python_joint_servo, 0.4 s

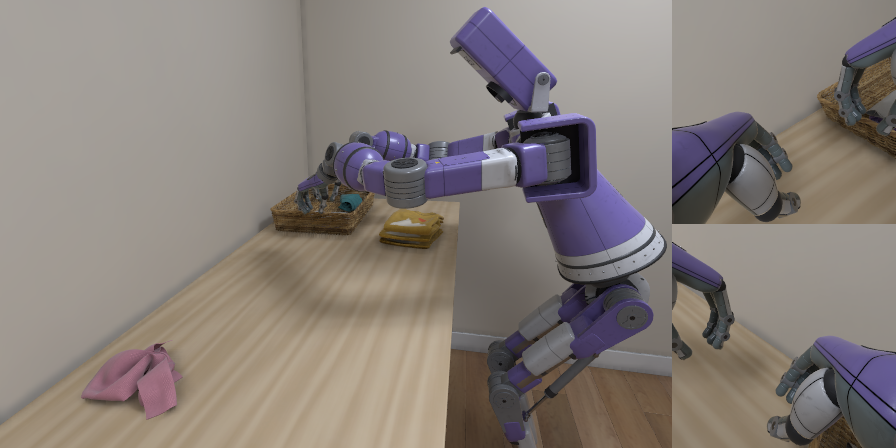R joints 97 30 -54 71 65 -62 17, 691 -107 963, 2 26 -96, 95 30 10, 24, tips 15 27 125, 21 67 125, 4 66 125, -12 67 122. L joints 110 27 -79 77 60 -55 50, 682 27 963, 6 -25 -97, -98 16 -10, 24, tips 15 -27 124, 21 -67 125, 4 -66 125, -13 -67 122. Torso joints 395. Base. Camera 218 1267 1333, 29 -91 -30, -95 -30 -3
right.servo_j([1.701, 0.523, -0.935, 1.245, 1.141, -1.076, 0.305])
right.gripper.move(0.024)
right.move_thumb(0.015, 0.027, 0.125)
right.move_index(0.021, 0.067, 0.125)
right.move_middle(0.004, 0.066, 0.125)
right.move_ring(-0.012, 0.067, 0.122)
left.servo_j([1.922, 0.464, -1.379, 1.347, 1.047, -0.953, 0.869])
left.gripper.move(0.024)
left.move_thumb(0.015, -0.027, 0.124)
left.move_index(0.021, -0.067, 0.125)
left.move_middle(0.004, -0.066, 0.125)
left.move_ring(-0.013, -0.067, 0.122)
torso.move(0.395)
base.move(0.000, 0.000, 0.000)

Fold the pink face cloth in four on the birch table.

right.servo_j([1.702, 0.521, -0.937, 1.246, 1.138, -1.077, 0.308])
right.move_thumb(0.015, 0.026, 0.124)
right.move_ring(-0.012, 0.066, 0.122)
left.servo_j([1.921, 0.468, -1.378, 1.349, 1.049, -0.951, 0.868])
left.move_middle(0.004, -0.067, 0.125)
left.move_ring(-0.013, -0.067, 0.121)
base.move(-0.002, 0.068, 0.003)
